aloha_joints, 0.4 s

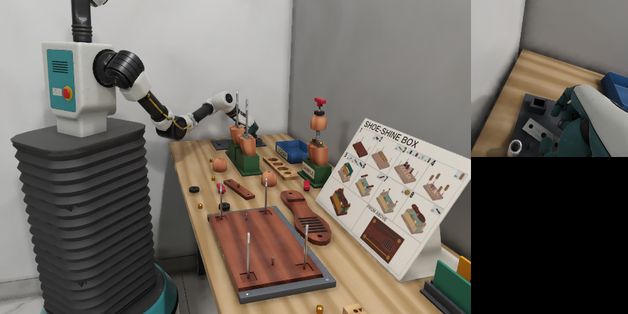R joints 43 -3 65 -26 -70 65, 677 -263 36, 24 16 -96, 56 -83 0, 20, tips 16 23 106, 17 71 107, 6 43 74, -10 40 67, -21 39 60. Torso joints 274. Base. Camera -837 -1165 536, 80 51 -33, 53 -84 -1
[0.749, -0.050, 1.142, -0.459, -1.224, 1.126, 0.20, 0.016, 0.023, 0.106, 0.017, 0.071, 0.107, 0.006, 0.043, 0.074, -0.010, 0.040, 0.067, -0.021, 0.039, 0.060, 0.274, 0.000, 0.000, 0.000]

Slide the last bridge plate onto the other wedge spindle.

[0.739, -0.044, 1.120, -0.452, -1.190, 1.129, 0.20, 0.016, 0.023, 0.106, 0.017, 0.072, 0.108, 0.006, 0.043, 0.075, -0.010, 0.040, 0.067, -0.021, 0.039, 0.060, 0.274, 0.000, 0.000, 0.000]
